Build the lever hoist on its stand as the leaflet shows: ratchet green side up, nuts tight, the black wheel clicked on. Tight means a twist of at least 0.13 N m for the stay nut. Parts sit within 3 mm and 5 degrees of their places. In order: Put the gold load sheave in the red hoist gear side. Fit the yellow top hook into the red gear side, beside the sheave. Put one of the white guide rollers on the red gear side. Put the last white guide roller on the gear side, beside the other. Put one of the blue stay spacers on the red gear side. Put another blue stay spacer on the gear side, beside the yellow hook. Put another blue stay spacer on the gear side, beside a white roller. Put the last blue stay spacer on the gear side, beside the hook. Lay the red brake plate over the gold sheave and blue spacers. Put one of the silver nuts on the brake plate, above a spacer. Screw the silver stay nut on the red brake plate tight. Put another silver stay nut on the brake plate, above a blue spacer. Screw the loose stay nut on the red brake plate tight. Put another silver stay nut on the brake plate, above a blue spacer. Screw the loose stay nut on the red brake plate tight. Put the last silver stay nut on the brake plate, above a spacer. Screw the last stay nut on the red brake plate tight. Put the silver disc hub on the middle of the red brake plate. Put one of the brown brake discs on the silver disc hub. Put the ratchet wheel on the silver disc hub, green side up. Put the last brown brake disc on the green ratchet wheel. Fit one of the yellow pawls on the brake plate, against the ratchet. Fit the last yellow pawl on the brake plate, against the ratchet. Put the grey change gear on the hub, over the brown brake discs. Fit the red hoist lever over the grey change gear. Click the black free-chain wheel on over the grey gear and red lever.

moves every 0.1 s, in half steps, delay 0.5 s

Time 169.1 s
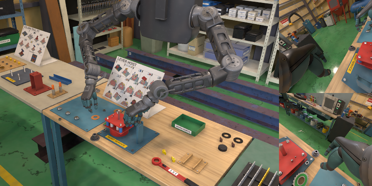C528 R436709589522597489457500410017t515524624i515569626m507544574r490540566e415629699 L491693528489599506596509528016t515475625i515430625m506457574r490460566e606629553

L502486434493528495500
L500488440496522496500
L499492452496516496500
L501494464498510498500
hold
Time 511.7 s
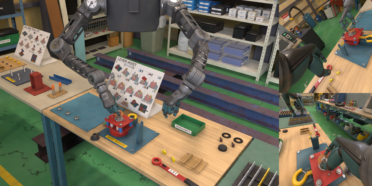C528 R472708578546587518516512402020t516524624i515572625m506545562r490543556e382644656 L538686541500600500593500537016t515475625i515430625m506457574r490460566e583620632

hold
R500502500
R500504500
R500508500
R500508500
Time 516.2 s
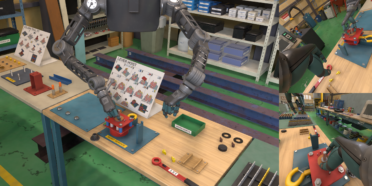C528 R472715579548588508516501401021t516522624i516571625m506545562r490543556e384648661 L538686541500600500593500537016t515475625i515430625m506457574r490460566e583620632

Rt500504499i500498499m500499506r500499505
Rt500498500i500503500m500497508r500500507
Rt500496500i500505500m500499509r500497507
Rt499496500r500498506
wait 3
R500476500t500494500i500505500
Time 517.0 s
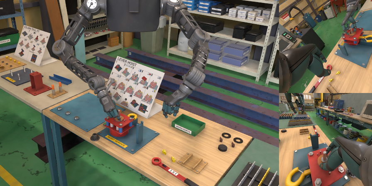C528 R472715579548588508516501401020t516522624i515571625m506543568r490542560e384648661 L538686541500600500593500537016t515475625i515430625m506457574r490460566e583620632

R498448502
R493422507500504498500t500496500
R484418518500510498500
R466446541500520496500
R449482559499530494500
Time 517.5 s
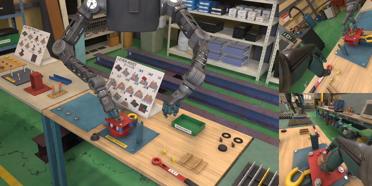C528 R472715579547588509516501401026t515518624i515576625m506543574r490540566e384648661 L538686541500600500593500537016t515475625i515430625m506457574r490460566e583620632

R444512566499536492500
R449524557497538490500
R460536548497540490500e505522596
R466544543497540492500e523528592
R471550537497538492500e539536591
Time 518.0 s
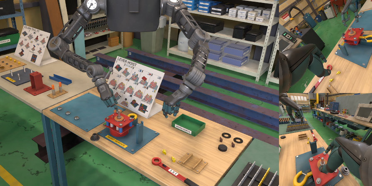C528 R467699583550587503506500400034t515513624i515580625m506543574r490540566e377644666 L538686541500600500593500537016t515475625i515430625m506457574r490460566e583620632

R473556533499538492500e555538589
R479562528499538494500e568540584
R482564522497536494500e577538575
R487564515497532494500
R491562511497528494500
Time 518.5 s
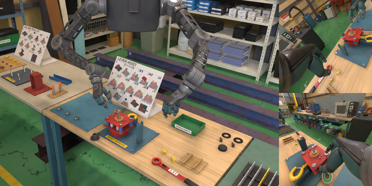C528 R455706596554583484473499404034t515513624i515580625m506543574r490540566e374648690 L538686541500600500593500537016t515475625i515430625m506457574r490460566e583620632

R497556506500524496500
R500550504500518498500
R502536500500510498500
R504526498500506500500
hold
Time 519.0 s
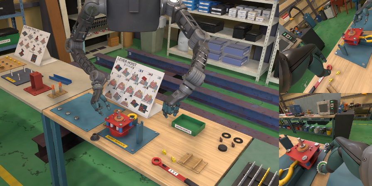C528 R450722601551579467446500416034t515513624i515580625m506543574r490540566e390657710 L538686541500600500593500537016t515475625i515430625m506457574r490460566e583620632

hold
R500500500
hold
hold
hold
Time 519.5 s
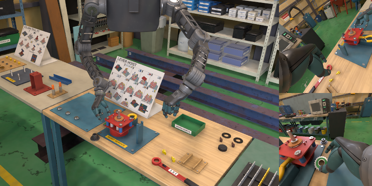C528 R450732602549578461437501423034t515513624i515580625m506543574r490540566e404662715 L538686541500600500593500537016t515475625i515430625m506457574r490460566e583620632

hold
R508516495498500498500e507504491
R513530491e519510486
R515532489e525510486
R511520491
R506510495
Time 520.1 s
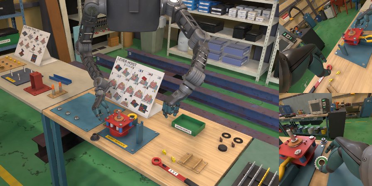C528 R451732602549578461436501423034t515513624i515580625m506543574r490540566e405662715 L538686541500600500593500537016t515475625i515430625m506457574r490460566e583620632

hold
hold
Rt500506500i500495500
hold
Rt500506500
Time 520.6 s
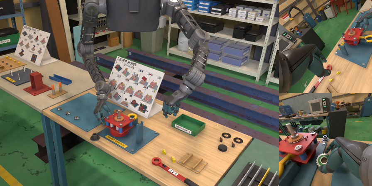C528 R453737600549577460436501423034t515513624i515580625m506543574r490540566e409664713 L538686541500600500593500537016t515475625i515430625m506457574r490460566e583620632

Rt500504500i500501500
Rt500502500i500498500
Rt501509499i501490499m500500498r500500498
Rt501517497i502482497m500500497r500500497
Rt501519496i502480496m500500497r500500497
Rm500500497r500500497
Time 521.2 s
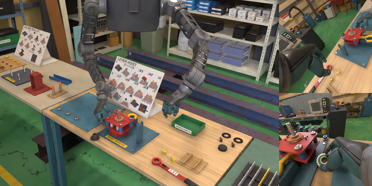C528 R453737600549578460436501423026t515519624i515577625m506543574r490540566e409664713 L538686541500600500593500537016t515475625i515430625m506457574r490460566e583620632

Rm500500497r500500497
Rm500500497r500500497
Rm500500497r500500497
hold
Rm500500497r500501497
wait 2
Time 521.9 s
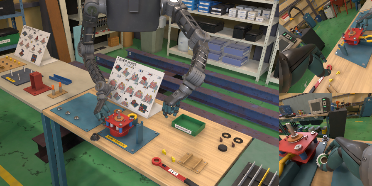C528 R453737600549578460436501423026t515519625i515576625m506543569r490540561e409664713 L538686541500600500593500537016t515475625i515430625m506457574r490460566e583620632

R498482502m500501498r500501499
R494458505
R491430507
R489412509m500501499r500501499e447480515
R491400507500496500500
R494398503500488502500
R507416487502478504500
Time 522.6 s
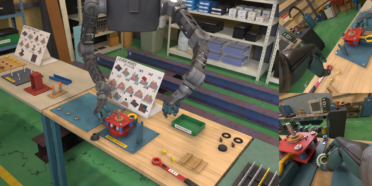C528 R453737600549578460436501423026t514519625i515576625m506544564r490541557e409664713 L538686541500600500593500537016t515475625i515430625m506457574r490460566e583620632

R520436474503468506500
R527454465501462508500
R527462465501460508500
R527472467503460508500
R525474465503462508500
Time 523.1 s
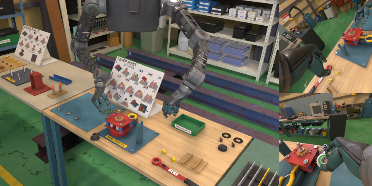C528 R451715601550578462439500421027t514519625i515576625m506545562r490543556e396659715 L538686541500600500593500537016t515475625i515430625m506457574r490460566e583620632

R527474463501462508500e461466409
R529476465501462508500
R527478463503462508500
R529480463503464506500
R527482463501468506500
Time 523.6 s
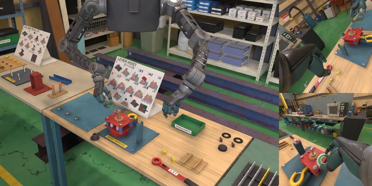C528 R458703595554582480466499406027t514519625i515576625m506545562r490543555e381654697 L538686541500600500593500537016t515475625i515430625m506457574r490460566e583620632

R529486465501472506500
R527492469502478504500
R525498471502482504500
R516508482500488502500
R507514491
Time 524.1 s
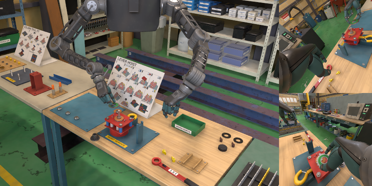C528 R465698586552586498498499400027t514519625i515576625m506545562r490543555e375646675 L538686541500600500593500537016t515475625i515430625m506457574r490460566e583620632

hold
R500504500
hold
hold
hold
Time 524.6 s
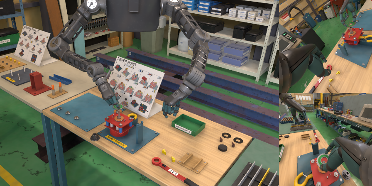C528 R471696579548587508516500401027t514519625i515576625m506545562r490543555e378644662 L538686541500600500593500537016t515475625i515430625m506457574r490460566e583620632

R502510498504500502500
R504522496508500501500
R503530494512500501500
R501532492514500503500
R501534494516500502500
R501532494514500503500
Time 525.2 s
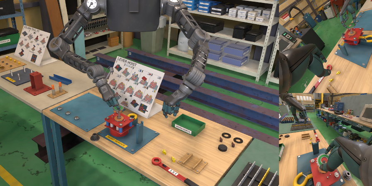C528 R471698579548587508516500401027t514519625i515576625m506545562r490543555e379644662 L538686541500600500593500537016t515475625i515430625m506457574r490460566e583620632

R500526496510500501500
R500518496506500501500
R500510498
hold
hold
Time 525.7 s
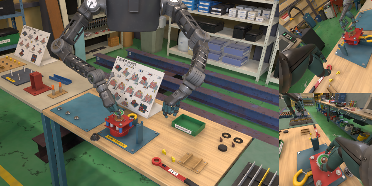C528 R472706578546587518516512402027t514519625i515576625m506545562r490543555e383645658 L538686541500600500593500537016t515475625i515430625m506457574r490460566e583620632

hold
R500500500
R500502500
R500504500
R500506500
R500506500
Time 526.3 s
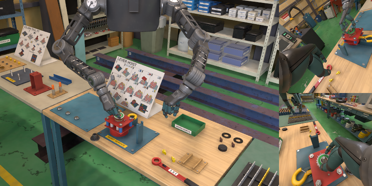C528 R472709578546586522516516403027t514519625i515576625m506545562r490543555e385646657 L538686541500600500593500537016t515475625i515430625m506457574r490460566e583620632

R500506500
R500506500
R500506500
R500506500
R500500500
R500502500
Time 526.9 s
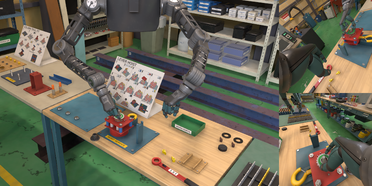C528 R472711578546586522516516403027t514519625i515576625m506545562r490543555e385646657 L538686541500600500593500537016t515475625i515430625m506457574r490460566e583620632

hold
hold
hold
hold
R498504504
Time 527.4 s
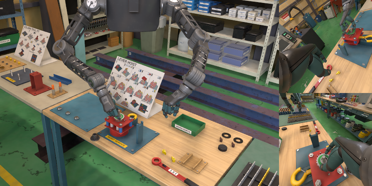C528 R472711578546586522516516403027t514518625i515576625m506545562r490543555e386646657 L538686541500600500593500537016t515475625i515430625m506457574r490460566e583620632

R499506506
R499508506
R499508506
R500504502496500498500
R500506502494500499500
hold
R500504502498500500500
hold
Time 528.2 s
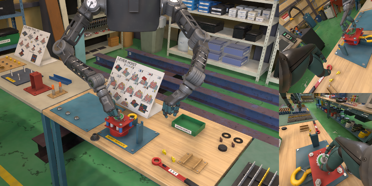C528 R471712578546586522516516403027t514519625i515575625m506545562r490543555e385647657 L538686541500600500593500537016t515475625i515430625m506457574r490460566e583620632

hold
R500502500500500500500
R500504502494500499500
R500504502488500497500
R500504502486500497500
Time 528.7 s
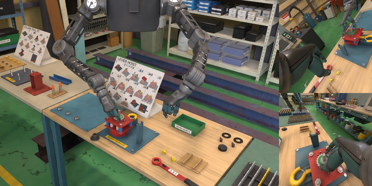C528 R471713578546587519516512402027t514518625i516575625m506545562r490543555e385647659 L538686541500600500593500537016t515475625i515430625m506457574r490460566e583620632

R500504502490500499500
R500504500494500499500
R500506500
hold
hold
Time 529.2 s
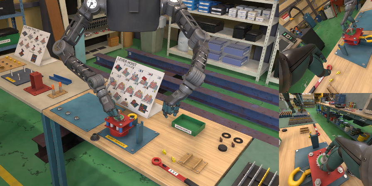C528 R471713579548587514516506402027t514518625i516575625m506545562r490543555e385648660 L538686541500600500593500537016t515475625i515430625m506457574r490460566e583620632

R500500500
hold
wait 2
R500500500
hold
hold
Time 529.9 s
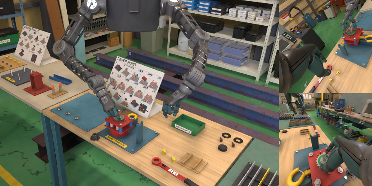C528 R471713579548587510517502401027t515518625i516575625m506545562r490543555e384648662 L538686541500600500593500537016t515475625i515430625m506457574r490460566e583620632

hold
hold
Rt502513497i501488498m500499503r500499503
Rt501503499i500498500m500498507r500498507
Rt500497500i499504500m500498511r500499507
Rt500496500i499505500m500499508r500499506
Rt500495500i499506500r500499504
Rt500498500i500504500m500501502r500499503
Ri500501500
Ri500499500
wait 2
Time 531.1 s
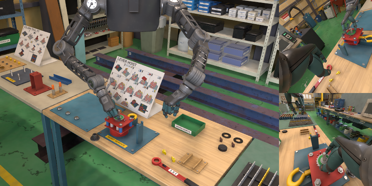C528 R471713579548587510516502401029t515516624i515577625m506543573r490541563e384648662 L538686541500600500593500537016t515475625i515430625m506457574r490460566e583620632

R500478500
R500454502t501506500i501494500m500500499r500500499
R497428512t500504500i500496500r500501500
R497422530500502500500t501508499i501493499r500500499
R492440565500504500500t499500500i500501500r500500501
R487470596500504500500t500499500i500501500m500500501
R485498614500506502500
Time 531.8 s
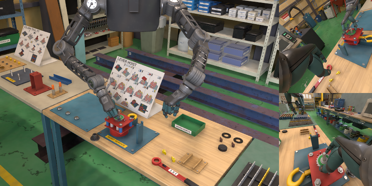C528 R471712579548587510516503401033t515514624i515580625m506544575r490540566e384648662 L538686541500600500593500537016t515475625i515430625m506457574r490460566e583620632

R485512614500508500500
R486526610500508500500t500499500e470488581
R484536608500508500500e476488581
R486548602500508500500e488494584
R487558596500508500500
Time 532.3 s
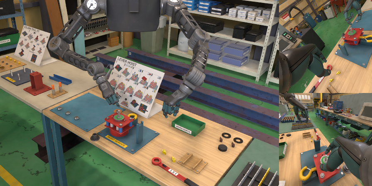C528 R470698590548587509514502401026t515519624i515575625m506544574r490540566e375645670 L538686541500600500593500537016t515475625i515430625m506457574r490460566e583620632

R490570583500508500500
R491578569500506502500
R495578551500506502500
R495574533
R498564518500504500500
